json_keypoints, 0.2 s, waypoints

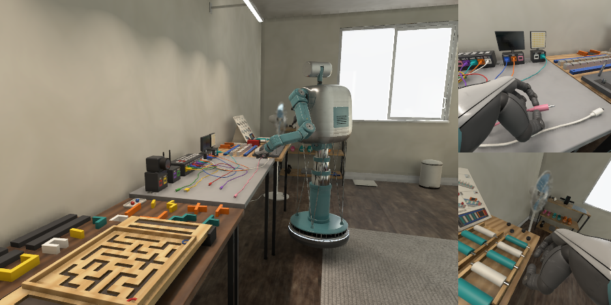R 541 -235 188, 33 27 -90, 64 -77 0, 9, tips 18 30 106, 18 64 108, 6 43 74. L 41 581 37, 43 -48 -76, -75 -66 0, 1, tips 17 -34 107, 23 -55 109, 7 -45 63. Base. Camera -1476 1895 436, 81 -56 -18, -57 -82 0
{"right": {"points": [502.0, -267.4, 296.6, 531.9, -223.7, 188.0, 550.6, -245.9, 188.1], "thumb": [17.6, 29.9, 106.1], "index": [17.5, 64.3, 108.1], "middle": [6.3, 43.5, 74.3]}, "left": {"points": [-10.4, 638.5, 128.0, 33.6, 573.6, 36.5, 49.2, 587.6, 36.6], "thumb": [17.5, -33.9, 107.0], "index": [22.8, -55.0, 108.9], "middle": [6.5, -44.8, 62.8]}, "base": [0.0, 0.0, 0.000]}

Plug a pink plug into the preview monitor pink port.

{"right": {"points": [502.0, -267.6, 296.6, 531.9, -223.9, 187.9, 550.6, -246.0, 188.0], "thumb": [17.7, 29.6, 106.2], "index": [17.5, 64.0, 108.0], "middle": [6.2, 43.4, 73.7]}, "left": {"points": [-9.8, 643.5, 140.3, 45.3, 580.0, 54.1, 58.9, 594.6, 54.4], "thumb": [19.5, -45.9, 101.0], "index": [21.0, -44.3, 101.6], "middle": [6.6, -44.8, 62.7]}}
